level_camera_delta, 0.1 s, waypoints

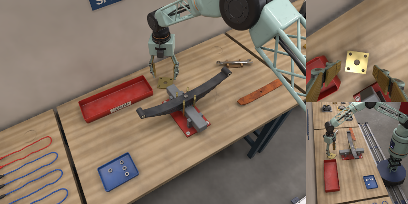R -15 881 867, 2 100 -3, 98 -2 -20, 104. Base. Camera 960, -7 79 61, 100 9 0

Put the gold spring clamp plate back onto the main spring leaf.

R500516500503500502500 B500500500
